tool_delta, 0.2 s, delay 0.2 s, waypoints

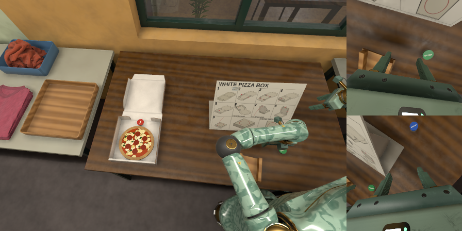R 688 816 446, -27 92 28, 74 1 67, 68. L 468 910 260, -1 100 0, 100 1 -7, 68. Base. Camera 997, -3 90 43, 100 3 0

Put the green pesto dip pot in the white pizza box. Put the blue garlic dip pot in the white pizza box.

R516537532503501493500 L499520501500500500500 B500500500
